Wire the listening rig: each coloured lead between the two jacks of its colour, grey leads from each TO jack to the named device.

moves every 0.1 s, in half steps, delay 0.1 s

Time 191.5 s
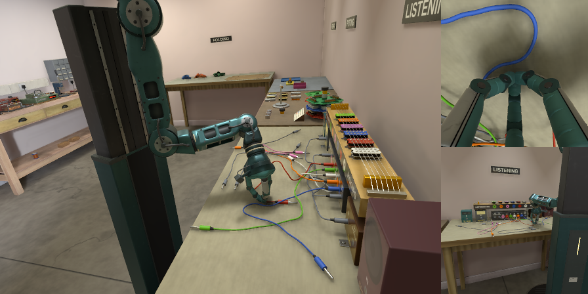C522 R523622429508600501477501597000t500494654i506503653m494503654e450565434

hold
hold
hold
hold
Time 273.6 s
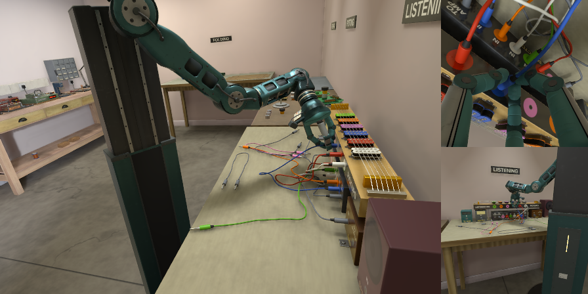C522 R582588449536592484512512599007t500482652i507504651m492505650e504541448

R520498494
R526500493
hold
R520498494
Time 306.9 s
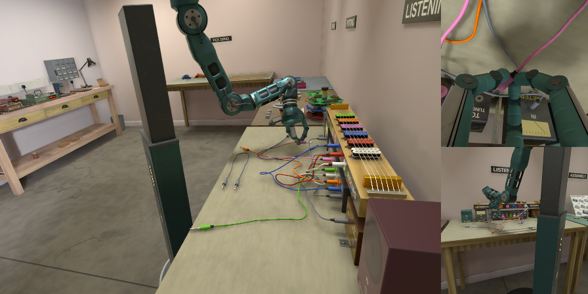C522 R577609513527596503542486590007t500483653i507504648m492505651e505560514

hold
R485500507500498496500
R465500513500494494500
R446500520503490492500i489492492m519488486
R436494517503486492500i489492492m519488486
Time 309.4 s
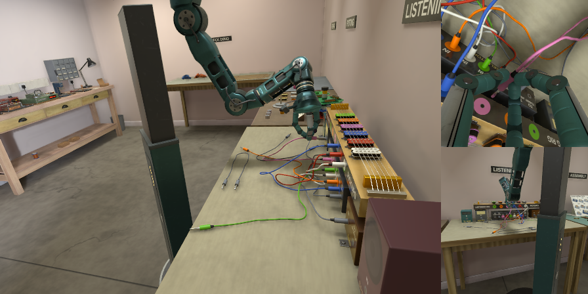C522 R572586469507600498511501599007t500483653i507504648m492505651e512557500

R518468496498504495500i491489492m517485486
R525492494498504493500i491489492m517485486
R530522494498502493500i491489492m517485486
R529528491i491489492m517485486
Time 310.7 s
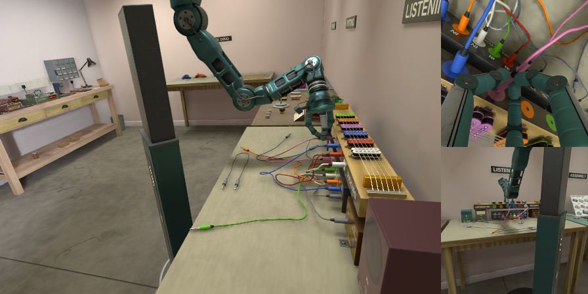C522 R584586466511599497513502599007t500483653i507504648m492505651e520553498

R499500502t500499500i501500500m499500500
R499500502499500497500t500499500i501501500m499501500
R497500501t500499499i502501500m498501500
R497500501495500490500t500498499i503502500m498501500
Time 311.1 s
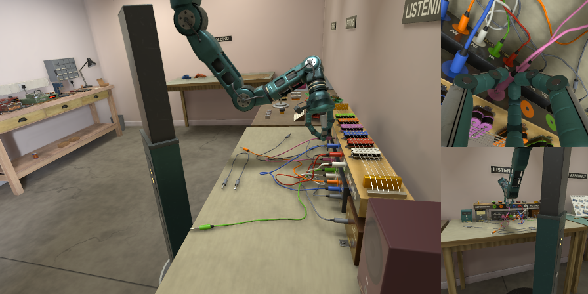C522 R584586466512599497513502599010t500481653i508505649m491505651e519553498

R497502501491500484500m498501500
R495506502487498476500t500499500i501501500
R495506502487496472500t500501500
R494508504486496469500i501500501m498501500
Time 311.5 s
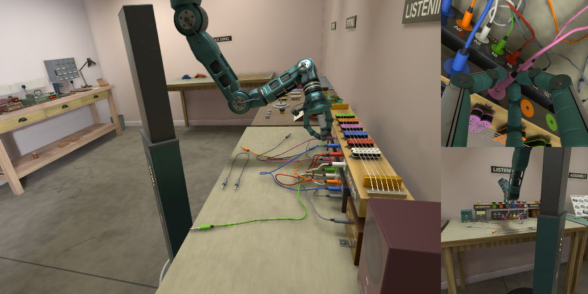C522 R584587466525596490513507599014t500479652i511506649m489506651e510558501

R495508502487498472500m498501500
R497506501492498482500m498501500
R500502500
R502500501498500499500
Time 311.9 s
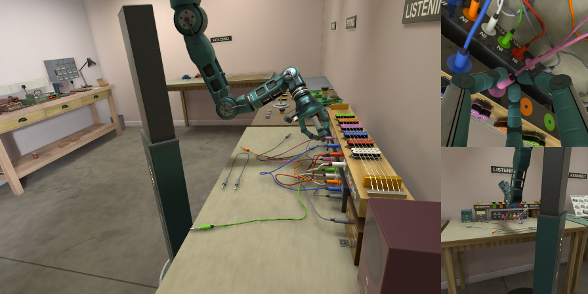C522 R583588466540590484513512598016t500480653i512507649m487507651e502561503

hold
Rt500501500
Ri503502503m500500501
R500500500502502501500i501501503m502499501
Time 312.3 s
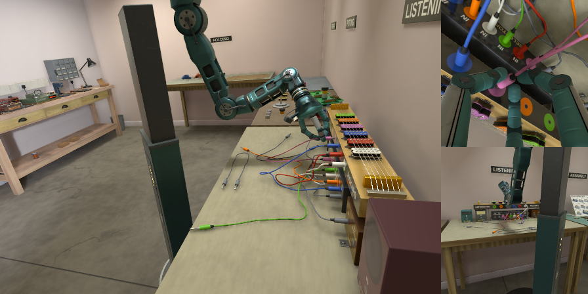C522 R583588466540590483513513598016t500480653i512507650m487508651e502561503

R500500500501502503500i500500502
Rt500500499i497498501m504498500
Rt500500499i496498500m504498500
Ri496498500m504497500
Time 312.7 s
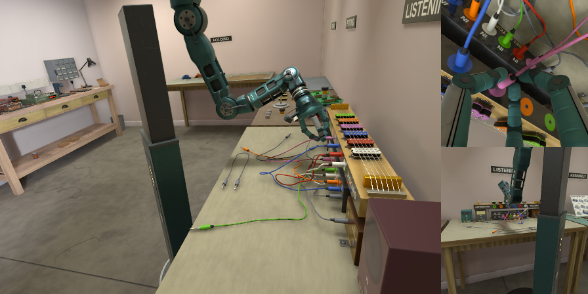C522 R583588466539591483514512598015t500480652i512507653m489506653e502561503

Rt500500501i495497500m500500499
Rt500499501i495497500m499500500
Ri495497499
R503500499501500503500t500509496i490494493m512493494
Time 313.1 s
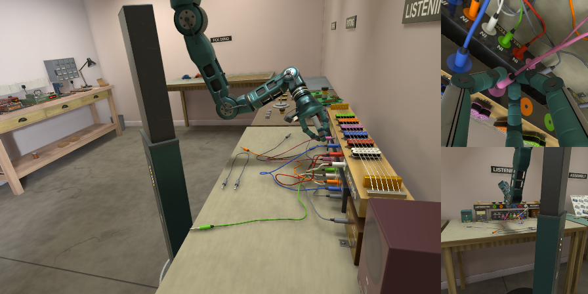C522 R583588467539591483514512598012t500479653i508505653m489506653e502561503

R507500498502498505500t500518491i481489485m522487485
R514498497t500521489i478487482m524486482
R518498496t500521489
R523498496500500500500t500522488i477486481m524486482
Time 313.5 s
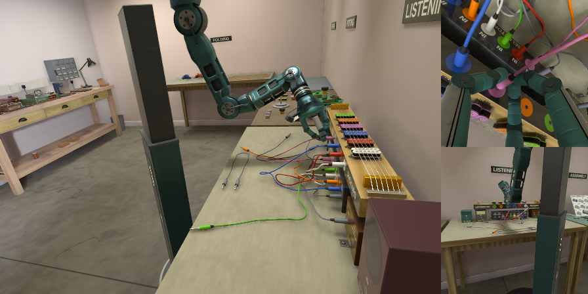C522 R584588466536592485512511599006t500481652i506503651m493504651e505560503

R524500494t500523487i476485480m524486481
R519500494i476485480m524485481
Ri476485480m524485481
R509498499
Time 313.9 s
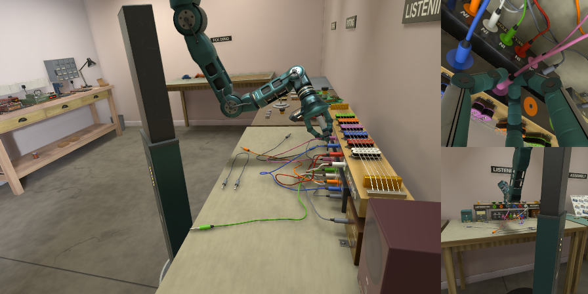C522 R587588466536592485513511599006t500481651i506503651m493504651e507559502

Rt500522489i475486479m525485480
hold
R514498497
R519498494
hold
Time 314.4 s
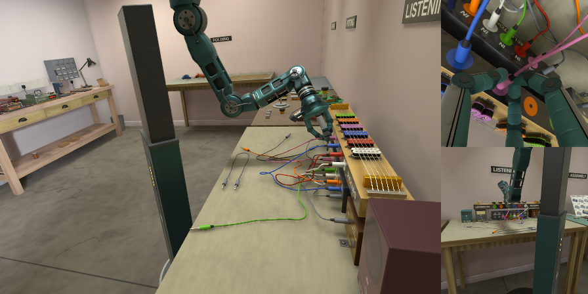C522 R587588466535592485513511599006t500481652i506503651m494504651e508559502

hold
R509500499t500517492i480489485m520489486
R500498500500500500500t500506498i493496496m507496496
R497496501t500499500i501500500m499500500
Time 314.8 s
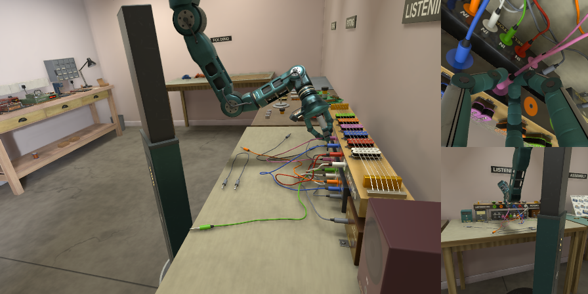C522 R587588466536592485513511598006t500480652i506503651m493504651e508559502

R495488502i501501500
R487464506t500499499i501501499m499501499
R478438509t500499499i502501499m499501499
R463432514t500495500i507504500m493504500
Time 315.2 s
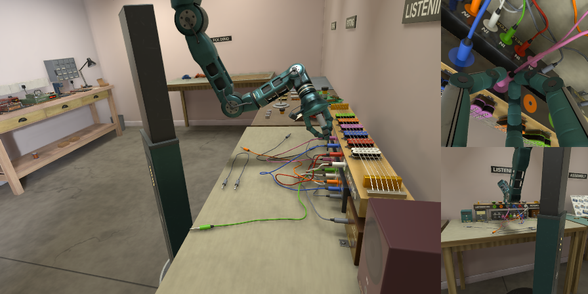C522 R585583466535592485513511599010t500479652i508504651m492505651e508559502

R450444524499496502500i511506501m490506501
R440480559496484505500t500498501m491505502
R437514594494472511500t500502500
R437532619493462514500t500503501i503502501m497502501
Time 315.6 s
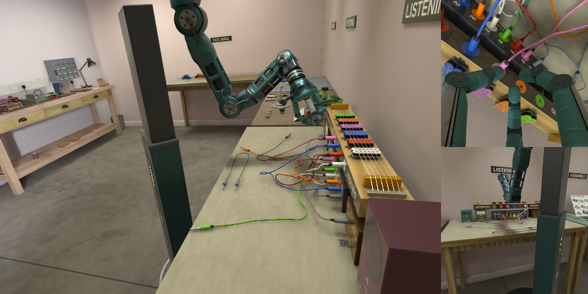C522 R575575475535593486505513599027t500475652i517510652m483510652e500562506

R442534628492458516500t500503500
R445534631492454516500
R446532629493454514500
R446532629495454513500
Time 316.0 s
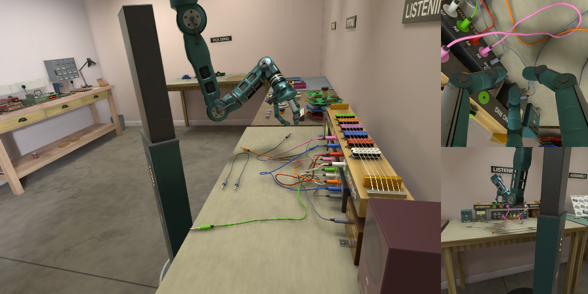C522 R563582501529595489474519595028t500478652i519511653m481511652e486565511

R445532631495454513500
R445532631497452514500
R444532633497452514500
R444532633497452514500
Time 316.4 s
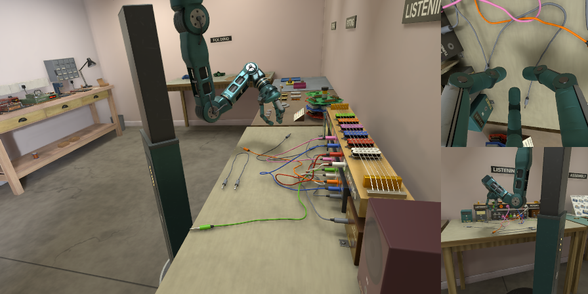C522 R551588528523597493444519580028t500478652i519511653m481511652e480565511

R445532631500452513500
R445532631500454513500
R446532634500454513500
R446532636502452511500
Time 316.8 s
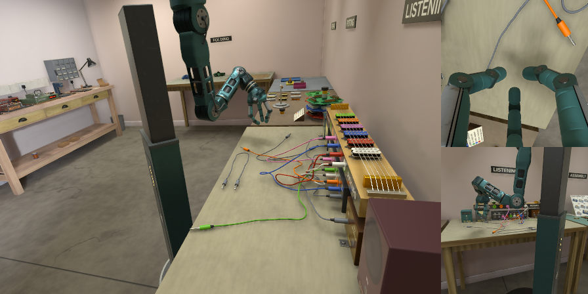C522 R539594554517599497419516557028t500478652i519511653m481511652e482565517

R444532635502452511500
R445532631503452510500
R450528624503456510500
R460522598504464508500
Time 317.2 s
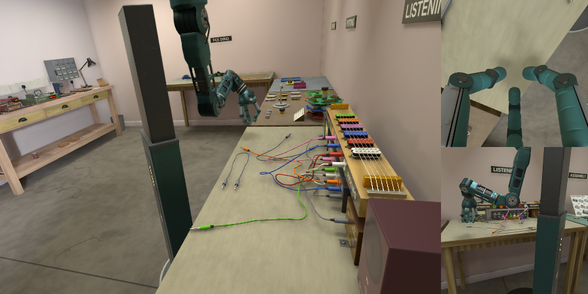C522 R528601581510599501404510527028t500478652i519511653m481511653e483563527

R472516569504476506500
R487508536503488503500
hold
R499500502
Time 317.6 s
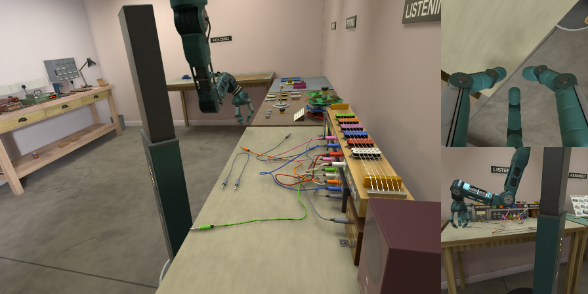C522 R522603593507600503401506513028t500478652i519511653m481511653e483562532

hold
B501500499
R502500501 B506500491
B516500476
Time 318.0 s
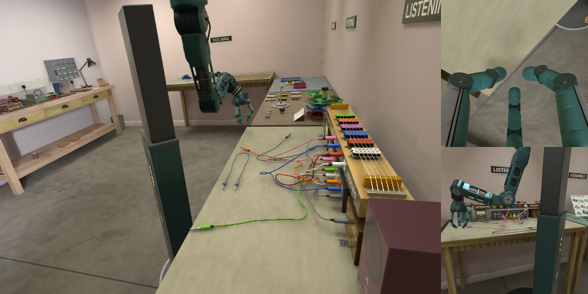C522 R523603593507600503401506513028t500478652i519511653m481511653e484562532

B528499461
B537499452
R510504501 B543499446
R508502500 B546499440
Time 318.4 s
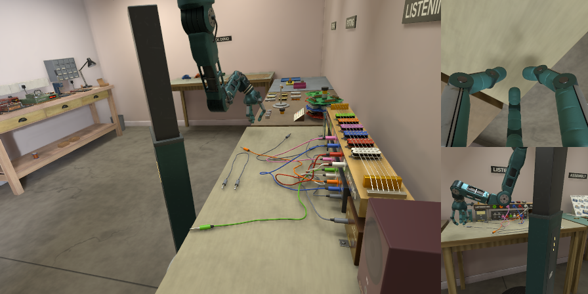C522 R547603587507600503404506527028t500478652i519511653m481511653e502562532

B545499440
B539499444
B531500455
R494498498 B521500470
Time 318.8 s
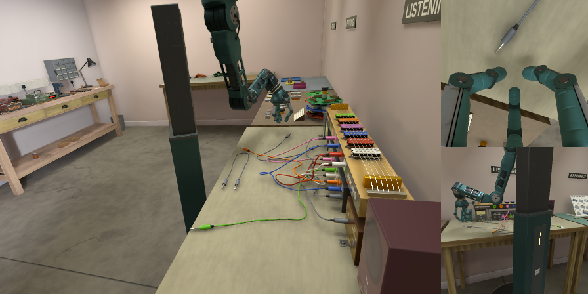C522 R579604575507600501410506544028t500478652i519511653m481511653e523562529

B510501487
R492498504
hold
hold
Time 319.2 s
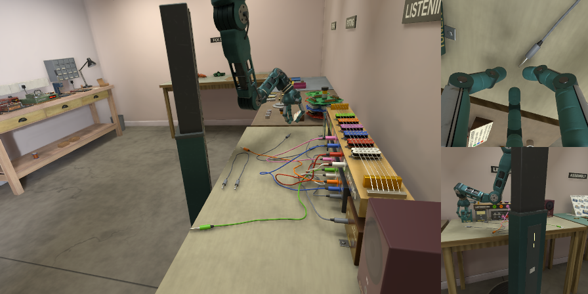C522 R585604573507600501412506546028t500478652i519511653m481511653e526562529

hold
hold
hold
hold
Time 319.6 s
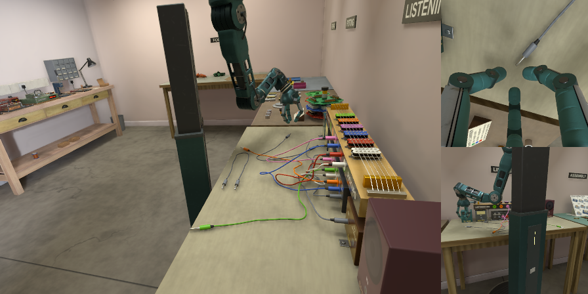C522 R584604573507600501412506547028t500478652i519511653m481511653e526562529

hold
hold
hold
R484516486500498500500 B500500500
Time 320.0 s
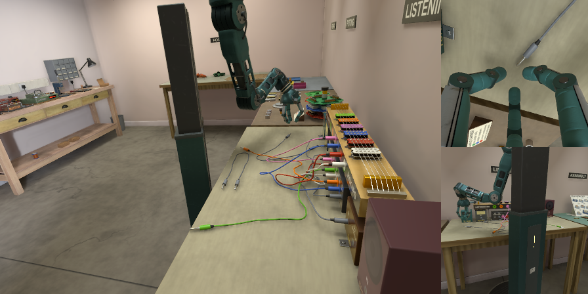C522 R584603573507600501412506547028t500478652i519511653m481511653e526562529

R466534474
R454564468500496500500
R456584470
R470580480
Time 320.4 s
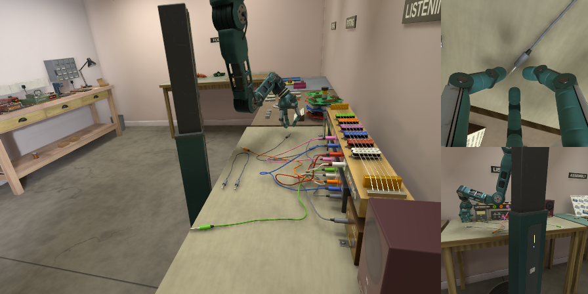C522 R578613568507600501411506545028t500478652i519511653m481511653e519564520

R488556492
R500528500
hold
hold
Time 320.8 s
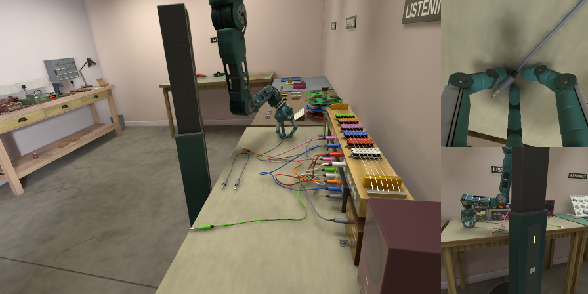C522 R575622566507600501411506545028t500478652i519511652m481511653e518565519

R502506502t500502500i499499501m502499500
Rt500505500i497498501m504497500
R502506502
R502508502t500505500i497498501m505497500
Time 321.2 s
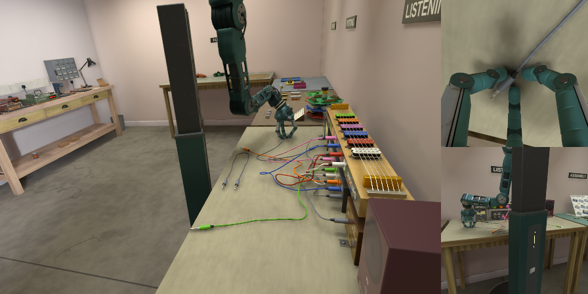C522 R575622566507600501411506545022t500481652i517510652m483510653e518565519

Rt500505500i497498501m505497500
R502510500t500499500i497498501
R502510500t500501499i500500501m502499499
Rt500510496i491495495m511494494
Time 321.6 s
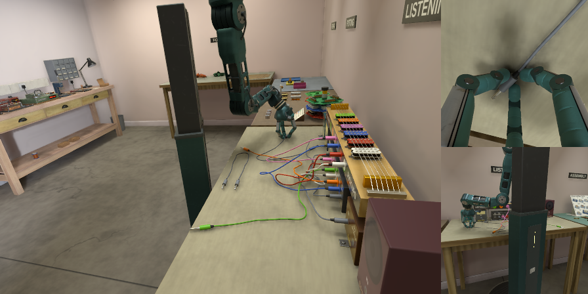C522 R575622566507600501411506545017t500483653i515508652m486508653e518565519

Rt500517492i483490490m519489488
Rt500521489i478487485m524486484
Ri480489487
R502504500
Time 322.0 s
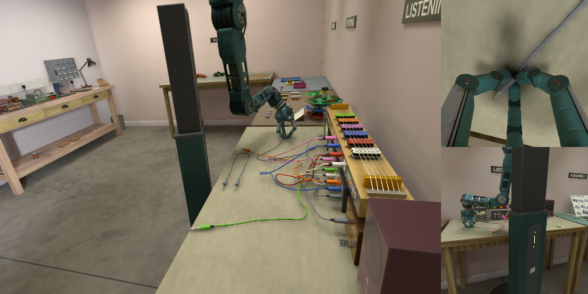C522 R575623566508600501411506545009t500484652i509505649m489506651e518565519

R502490500m521488486
R504470500498506500500
R516446502500526500500
R528434506504546500500
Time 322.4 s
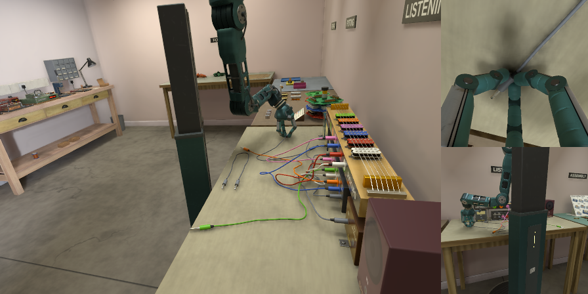C522 R575619566508600500412507548007t500483653i507504649m492505650e519564521

R538450506504564502500
R546474508504574502500
R550492508508578500500
R554498508514576496500
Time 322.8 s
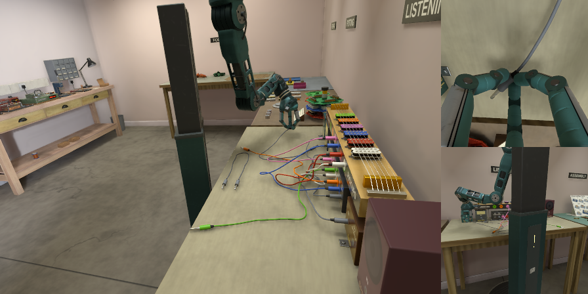C522 R583610567508600501443504582007t500483653i507504649m492505650e529560531

R564506504518572492500
R572512502518568492500
R560516498510552498500
R540516496504534502500
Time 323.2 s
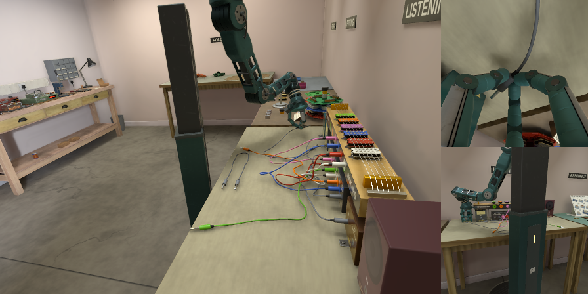C522 R597612568514599507490494599007t500483653i507504649m492505650e541555537

R518512496500516502500
R506504498
hold
R498498500500500500500
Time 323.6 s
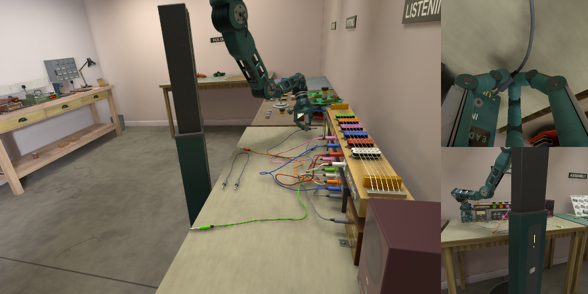C522 R601614568513599506501494600007t500483653i507504649m492505650e544553538

R500500500
R512502498496506502500
R524502496494510506500
R534500494490516508500
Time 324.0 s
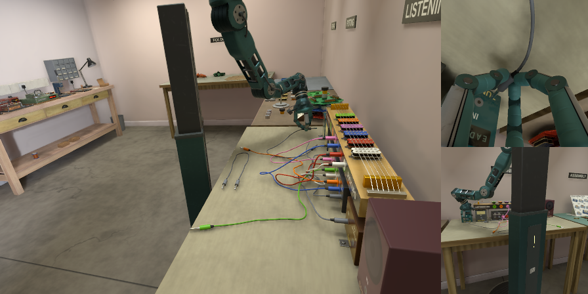C522 R602614567512599504503496600007t500483653i507504649m492505650e547551540

R536500492490516508500
R532500490494512504500
R526500490
R524498492500500498500
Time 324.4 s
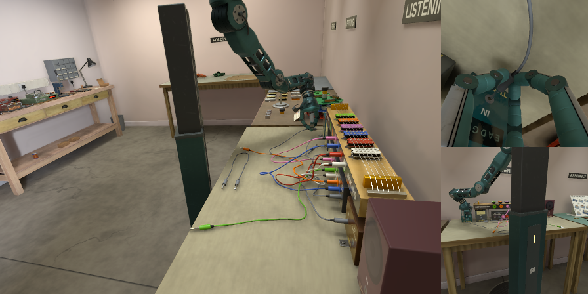C522 R608614565508600498513501599007t500483653i507504649m492505650e556544544

R522496494
R514498496498500498500
hold
hold
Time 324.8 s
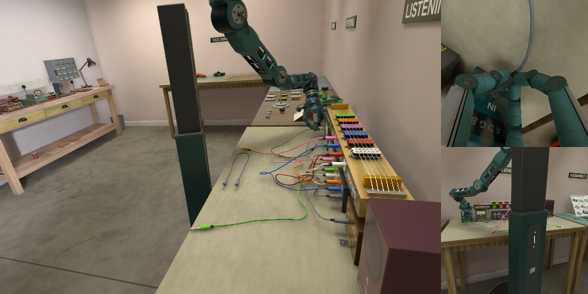C522 R612614565509600497512502599007t500483653i507504648m492505650e558541545

R502498498500500498500
hold
hold
R500500500t500517492i489494493m514492491
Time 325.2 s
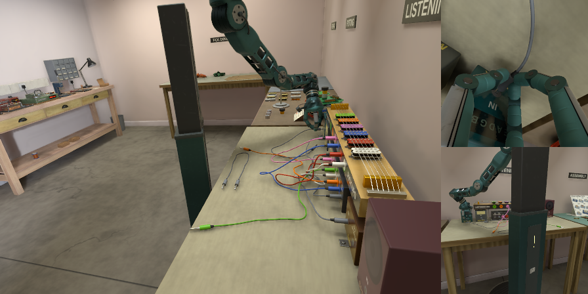C522 R612614564509600497512501599007t500483653i507504648m492505650e558542544

R498500500t500506498i496498498m505497497
Rt500499500i501500500m499500500
R498500500498500496500i501501500m499501500
R496500502496500490500t500499499i502501500m498501500
